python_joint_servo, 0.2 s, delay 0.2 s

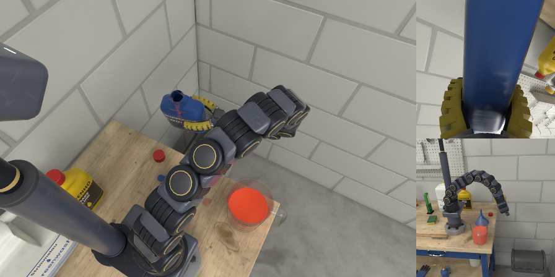R joints 14 20 6 25 54 31 -1, 335 123 213, -22 98 -4, -92 -22 -33, 52. Camera -33 -134 833, 44 25 -86, 49 -87 0
arm.servo_j([0.237, 0.346, 0.099, 0.441, 0.935, 0.549, -0.015])
arm.gripper.move(0.052)

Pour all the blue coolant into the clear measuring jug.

arm.servo_j([0.045, 0.368, 0.020, 0.406, 1.021, 0.577, 0.177])
arm.gripper.move(0.043)
